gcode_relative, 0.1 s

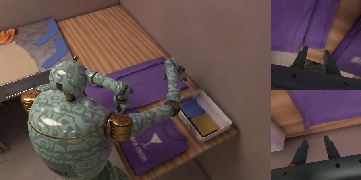R 700 -436 900, 42 -37 -83, 66 75 0, 41. L 305 -140 886, -11 8 -99, -55 -84 0, 40. Base. Camera -353 -500 1984, 60 24 -77, 33 -94 -3

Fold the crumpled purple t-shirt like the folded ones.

T1 G91 G1 X0.2 Y-5.3 Z-12.1 A0.0 B0.0 C0.0 S43.5
T2 G91 G1 X-3.7 Y-2.1 Z-12.4
